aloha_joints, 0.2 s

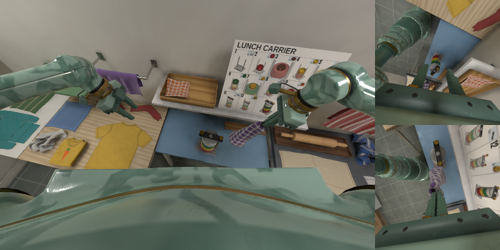R joints 37 77 -47 131 -128 96 -53, 309 -306 496, 5 17 -98, 96 -29 -1, 2. L joints 71 64 -85 114 115 -77 -24, 376 225 484, -1 -39 -92, 100 -4 0, 45. Torso joints 669. Base. Camera 77 0 909, 48 0 -88, -1 -100 0
[1.240, 1.115, -1.483, 1.997, 2.013, -1.350, -0.418, 0.41, 0.643, 1.352, -0.824, 2.282, -2.240, 1.668, -0.924, 0.02, 0.669, 0.000, 0.000, 0.000]

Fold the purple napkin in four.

[1.192, 1.144, -1.467, 1.990, 2.018, -1.269, -0.484, 0.41, 0.646, 1.313, -0.805, 2.281, -2.234, 1.702, -0.765, 0.00, 0.669, 0.000, 0.000, 0.000]
